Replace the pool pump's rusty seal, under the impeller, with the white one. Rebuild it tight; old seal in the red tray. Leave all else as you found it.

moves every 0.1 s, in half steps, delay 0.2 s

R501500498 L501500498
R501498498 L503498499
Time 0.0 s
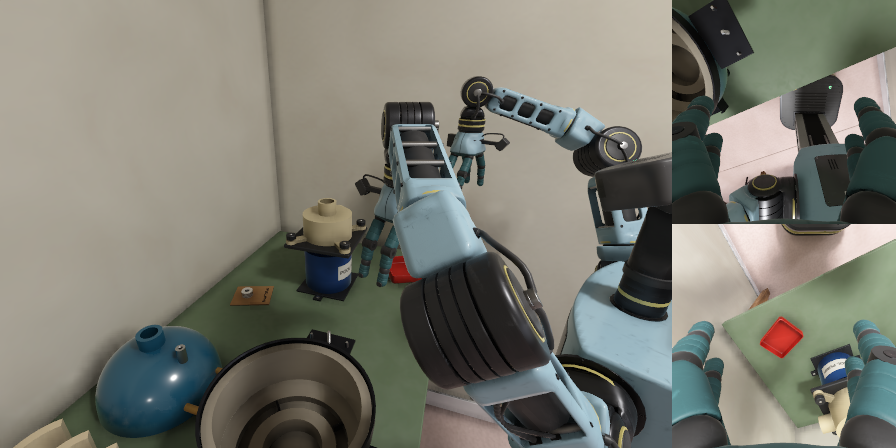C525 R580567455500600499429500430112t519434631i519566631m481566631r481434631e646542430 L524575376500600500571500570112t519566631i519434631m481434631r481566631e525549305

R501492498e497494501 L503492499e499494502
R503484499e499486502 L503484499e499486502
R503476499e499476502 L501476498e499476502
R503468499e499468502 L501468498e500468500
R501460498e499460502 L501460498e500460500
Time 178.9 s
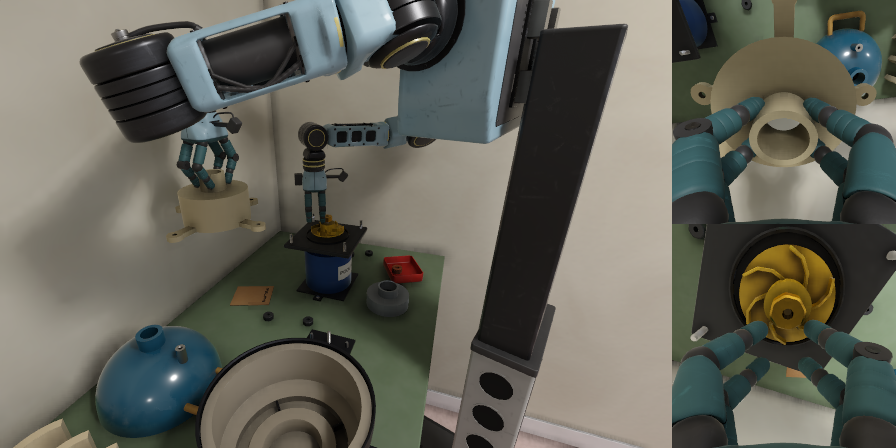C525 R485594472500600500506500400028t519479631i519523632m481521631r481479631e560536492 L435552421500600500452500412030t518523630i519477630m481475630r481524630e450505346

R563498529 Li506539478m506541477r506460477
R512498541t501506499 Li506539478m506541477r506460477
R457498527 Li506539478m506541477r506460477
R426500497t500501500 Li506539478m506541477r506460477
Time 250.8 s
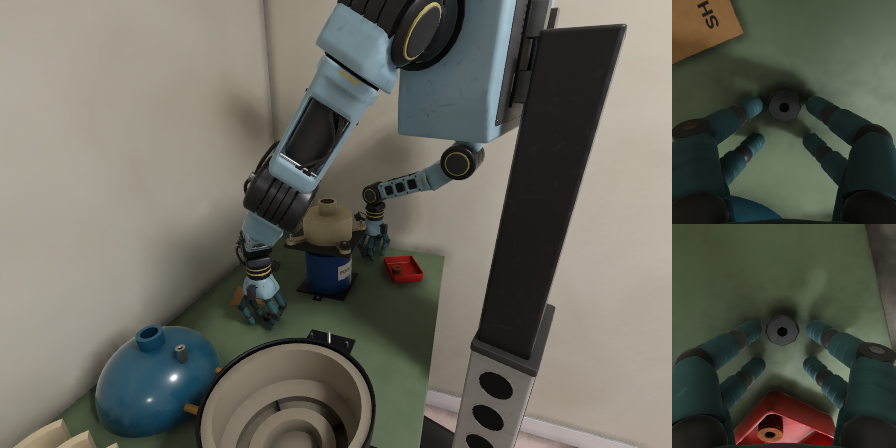C525 R534647512500600500576500565036t519474631i519526631m481526631r481475631e584554468 L453647427500600500593500464036t519526631i519474631m481474631r481526631e478544372

Rm500490500r500509500 Li500510500m500510500
Rt500505500i500495500m500495500r500506500 Lt500494500i500505500m500506500r500495500
Rt500505500i500495500m500495500r500504500 Lt500494500i500505500m500504500r500495500
Rt500505500i500495500m500497500r500503500 Lt500499499i500499500m500503500r500495500
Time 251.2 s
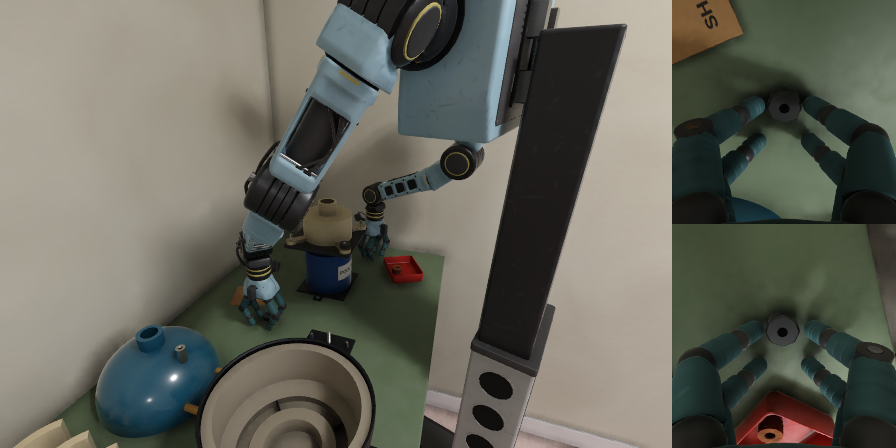C525 R534647512500600500576500565030t519477631i519523631m481522631r481478631e583554468 L453647427500600500593500464028t519522631i519478631m481477631r481523631e479544373

R501500498t500501500i500499500m500499500r500501500 Lt500493498i500509498m500508498r500492498
Rt500511495i500482493m500483493r500517493 Lt500482492i500528487m500526488r500475488
Rt500521489i500467482m500469483r500531483 Lt500472486i500541474m500537476r500463476
Rt500524487i500463478m500466479r500533480 Lt500474487i500539476m500530480r500470481
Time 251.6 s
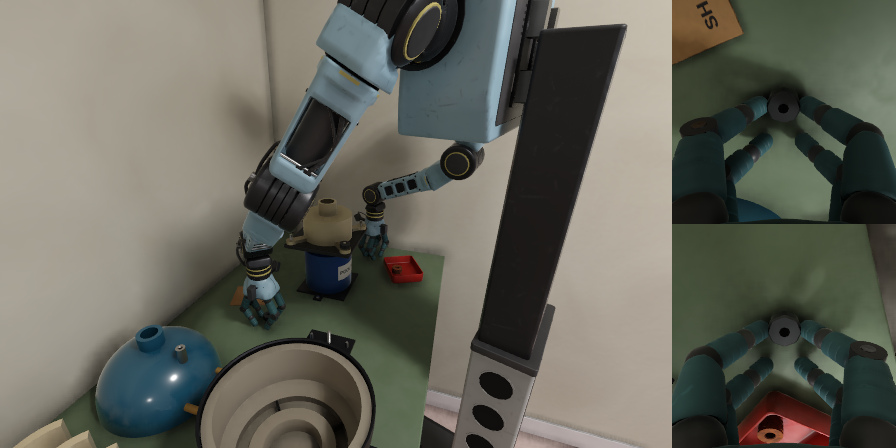C525 R534647512500600500576500565023t519481632i519520632m481517631r481482631e583554468 L453647427500600500593500464023t519519631i519480631m481483631r481517631e479544373

Rt500521490i500465481m500479487r500521488 Lt499477489i500536480m500520488r500480488
R501498498t500521491m500480488 Lt499479491i500533483m500517491r500483491
Rt500520492i500466482r500519489 Lt499480492i500531484m500515492r500485492
Rm500481489 Lt500481492i500530485m500514492r500486492
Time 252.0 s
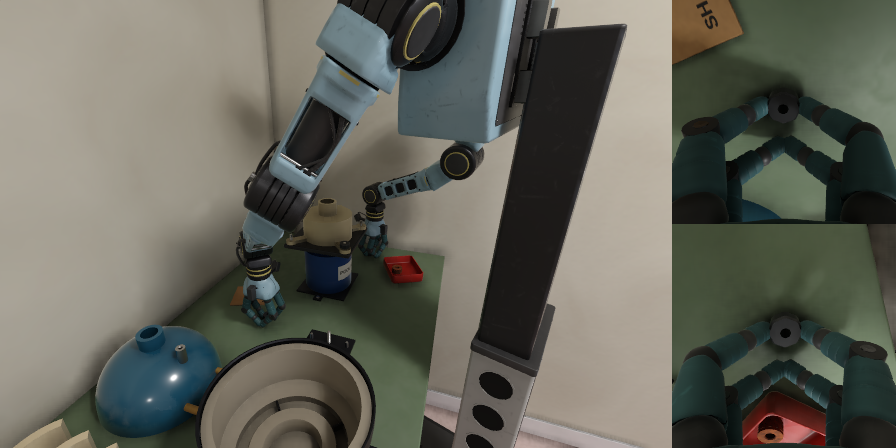C525 R534647512500600500576500565019t519484629i519519631m481505626r481495626e583554468 L453647427500600500593500464019t519517630i519482631m481496626r481506626e479544373

Rt500519492i500468483m500482489r500517490 Lt500483493i500528486m500512493r500487493
Ri500469484m500483490 Lt501484494i500527488m500511494r500489494
R502488497t500518493i500471486m500485491r500515492 L501490498t500485494i500525489m500509495r500490495
R505470496500496500500t500517493m500485492r500514492 L501474498500502500500t500485495r500491496
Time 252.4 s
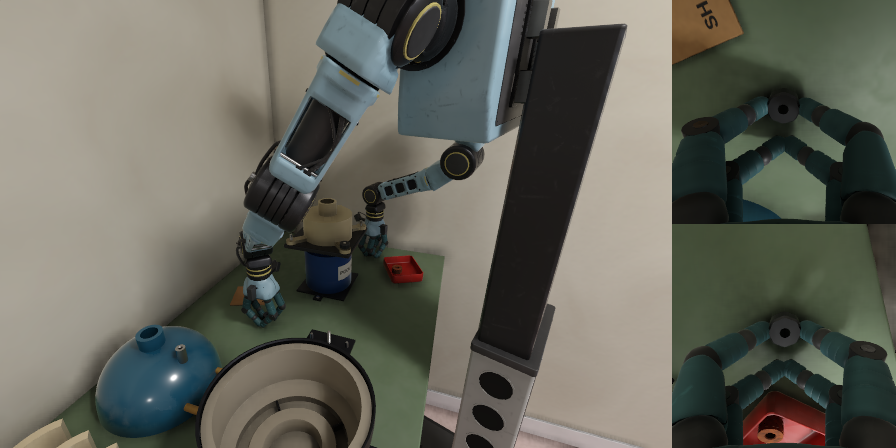C525 R534647512500600500576500565020t519483630i519519631m481505627r481495626e583554468 L453647427500600500593500464020t518517630i519482631m481495626r481506626e479544373

R513444487500484500500i500472486m500486492 L503448502i500524490m500509496e476490468
R527416472500464500500t500516494i500472487r500514493 L506422506500504500500t500486495m500508496r500492496e467484455
R538394456500440500500r500513493 L511398516500508500500i500523490
R541378443500418500500 L513384528500512500500t500487496i499522491m500507497r500493497
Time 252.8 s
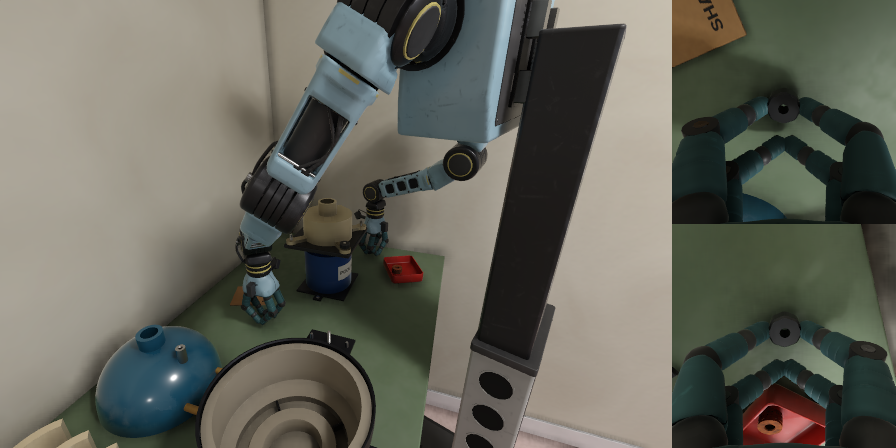C525 R534643511500600500574500567020t519483630i519519631m481505627r481495626e586554466 L453644427500600500593500464020t518518631i519482631m481495626r481506627e477544370

R535370439500400500500e608480506 L518378542500518500500i499521491m500506497r500494497
R520368436498390499500i500473487m500487493e594472528 L522378555498522499500t500488496i499520492
R501370439497382498500 L527380565498526499500i499520492m500505498r500495498
R483374441498380496500i500474488r500512494 L529384573498530499500t500489496i499518493m500504498r500496498
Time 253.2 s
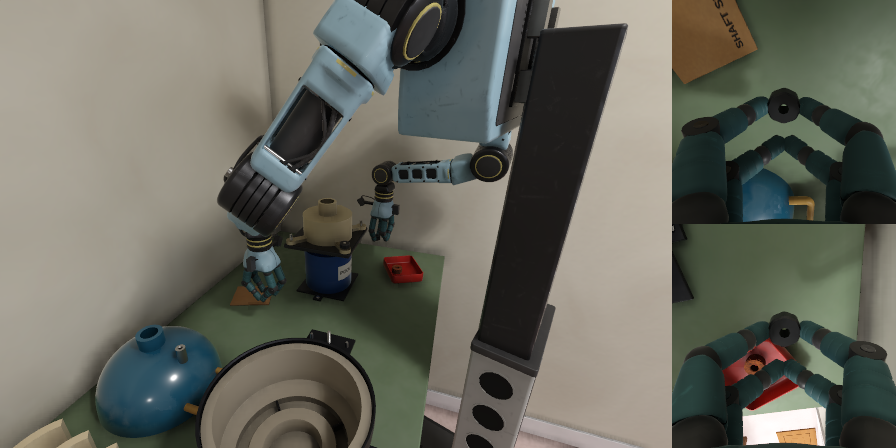C525 R540625504499600501544499590020t519483630i519518631m481505627r481494627e603553463 L454627431499600501591501459020t518518631i519482631m481495627r481507627e472540363

R463380447498378496500t500515495m500488494 L533390578500532500500i499518494m500503499r500497499
R442388453498380499500 L532398580500534500500t500490497i499517494m500502499r500498499
R431410463498390499500 L532408576500532500500i499517494
R428444472498406499500 L529424566498528499500t500491497i499516494r500498499
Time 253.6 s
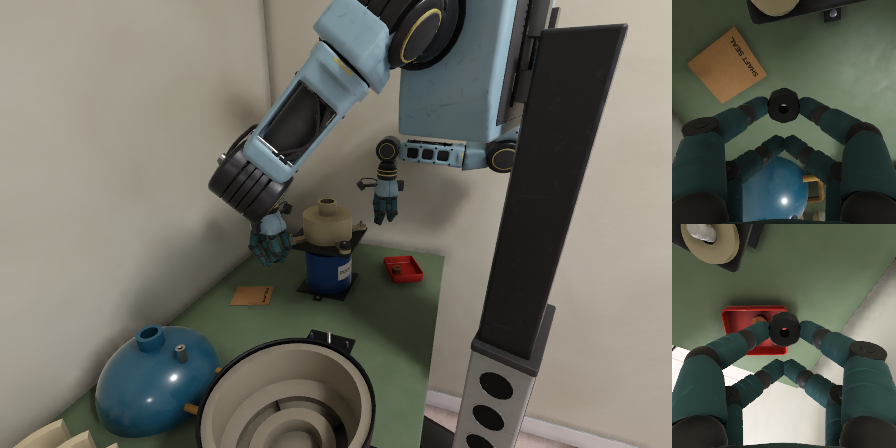C525 R538605495500600501481499598020t519483630i519519631m481505627r481494627e611548471 L458609442500600500584500445020t518518631i519481631m481494627r481507627e468537368

R442472484498432499500t500514495i500476490m500489495r500510495 L523444548498520499500i499516494m500502499
R463490491i500477490m500491495r500509495 L513468528i499516494m500501499r500499499
Rt500513496i500478491r500508496 L507484512i499515494
R496498495500494500500i500479491m500492496 Li499515494
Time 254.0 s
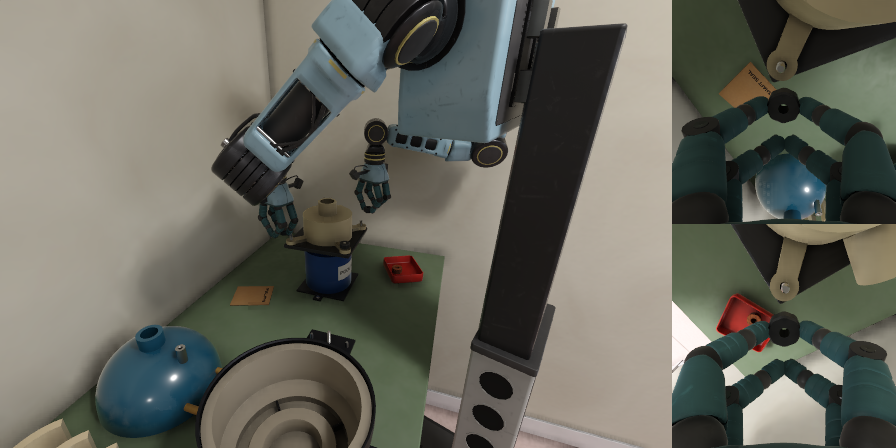C525 R528594490500600500433500574020t519482630i519518631m481506627r481494627e603547481 L463596454500600500574500433021t518518631i519481631m481494627r481507627e467534378

Rt500512496r500507497 Li499516494m500502499r500498499
R501498498i500480492m500493497 Lt500490497i499518493m500504499r500496499
R498500499t500511496i500482493m500495497r500505498 L501500498t500489496i499520492m500505498r500495498
R494506494t500510496 L505506503i498520492
